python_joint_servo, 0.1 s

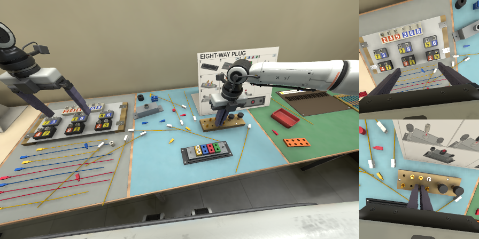R joints 96 44 -107 96 -87 77 47, 483 -230 36, 0 0 -100, 8 -100 0, 7. L joints 120 54 -124 82 108 -84 22, 510 390 147, 0 0 -100, 0 -100 0, 128. Torso joints 282. Base. Head -6 50. Camera 147 -8 485, 64 -6 -76, -10 -100 0
right.servo_j([1.678, 0.772, -1.876, 1.683, -1.519, 1.335, 0.814])
right.gripper.move(0.007)
left.servo_j([2.091, 0.942, -2.164, 1.426, 1.889, -1.463, 0.376])
left.gripper.move(0.128)
torso.move(0.282)
base.move(0.000, 0.000, 0.000)
head.move(-0.100, 0.870)

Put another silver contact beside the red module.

right.servo_j([1.682, 0.773, -1.874, 1.684, -1.517, 1.339, 0.814])
right.gripper.move(0.000)
head.move(-0.098, 0.870)
